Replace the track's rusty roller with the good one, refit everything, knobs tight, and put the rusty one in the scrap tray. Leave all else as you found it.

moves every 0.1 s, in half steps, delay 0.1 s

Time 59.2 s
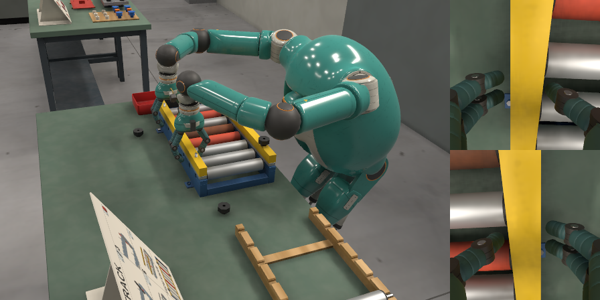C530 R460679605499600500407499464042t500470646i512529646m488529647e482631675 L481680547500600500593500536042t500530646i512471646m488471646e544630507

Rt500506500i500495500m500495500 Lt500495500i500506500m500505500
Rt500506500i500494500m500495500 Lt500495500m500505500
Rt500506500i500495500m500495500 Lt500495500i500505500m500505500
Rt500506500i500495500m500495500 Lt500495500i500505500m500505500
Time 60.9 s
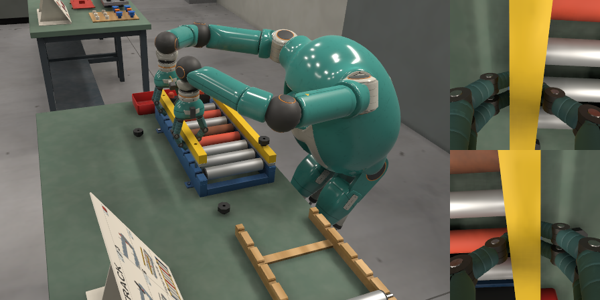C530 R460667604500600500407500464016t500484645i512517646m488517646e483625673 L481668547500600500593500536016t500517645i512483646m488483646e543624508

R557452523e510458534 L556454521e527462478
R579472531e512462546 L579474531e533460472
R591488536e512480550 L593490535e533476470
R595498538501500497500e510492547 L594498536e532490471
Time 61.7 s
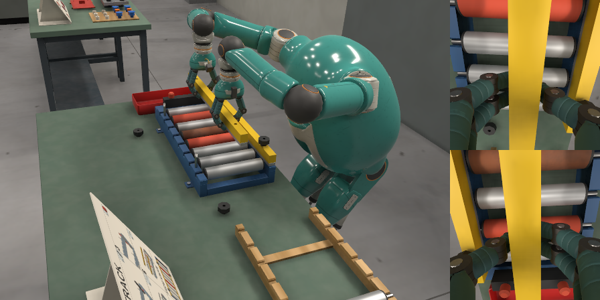C530 R491657616499600500407499464016t500484645i512517646m488517646e487615689 L513658559499600500593501536016t500516645i512483646m488483646e554613499

R586502534 L587504531
R563514526 L564516524
R538526518 L537526513
R517532509 L517532506
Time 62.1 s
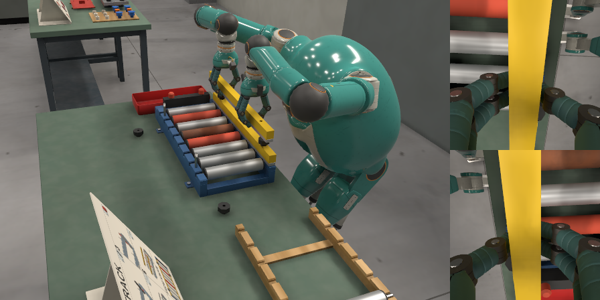C530 R510660623499600500407499464016t500484645i512517646m488517646e489614694 L531661567499600500593501536016t500516645i512483646m488483646e557613497

R506530503 L507530501501500497500
R501518502 L502518499
hold
hold
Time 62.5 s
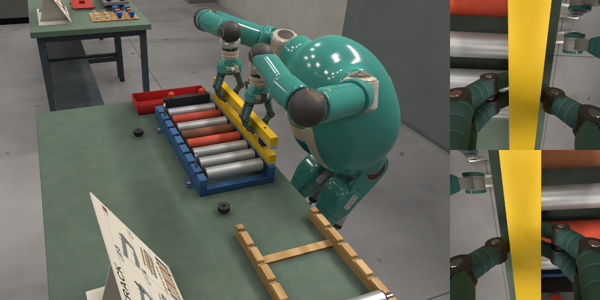C530 R511665624500600500407500464016t500484645i512517646m488517646e488616694 L533666567500600500593500536016t500516645i512483646m488483646e556615497

R500498500 L500498500
hold
hold
hold
R500498500 L500498500
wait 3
Rt500522490 Lt500479490
R500500500t500511496i500492497m500492497 L500502500500498500500t500490496i500508497m500508497
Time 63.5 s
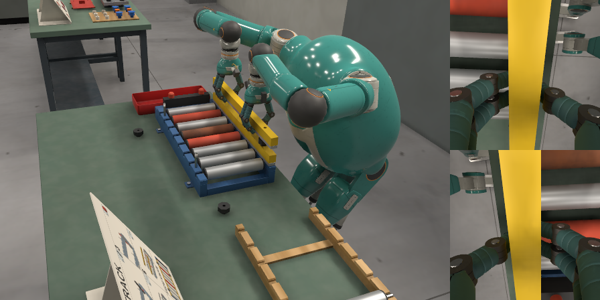C530 R511665624500600500407500464016t500484645i512517646m488517646e488616694 L533665567500600500593500536016t500516645i512483646m488483646e556615497

R498502501500498500500t500499500i500501500m500500501 L499502498t500501500i500499500m500499500
Rt500499500i500502500m500502500 Lt500502500i500498500m500498500
Rt500498500i500502500m500503500 Lt500502500i500497500m500497500
Rt500497500i500503500m500504500 Lt500503500i500496500m500497500
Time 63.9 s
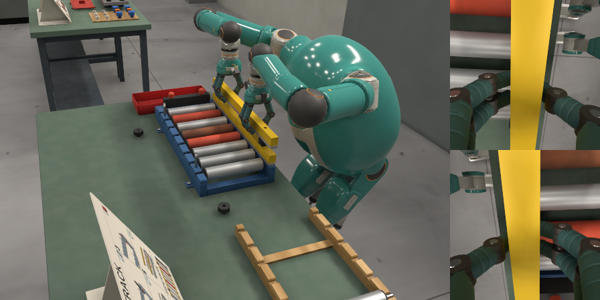C530 R511665624500600500407500463021t500481646i512519647m488519647e488616694 L533666567500600500593500537021t500519645i512481646m488481646e556615497

R500498500t500491500i500508500m500508500 Lt500509500i500492500m500492500
Rt500490500i500509500m500508500 Lt500510500i500492500m500492500
R500496500500502500500 L500496500500502500500t500507500i500494500m500493500
R500476500 L500480500
